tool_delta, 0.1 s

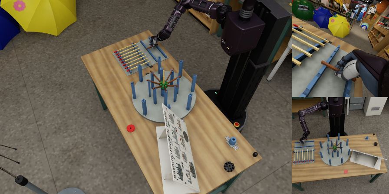R -24 1293 1445, -30 94 -17, -48 0 88, 3, tips 13 31 104, 20 46 105, 5 46 105, -8 34 53, -18 33 48. Base. Camera 1310, -5 81 59, 100 6 0

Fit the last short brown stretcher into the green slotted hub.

R500500500500500500497t501504499i499497499m501498500r500500500l500500499 B500500500
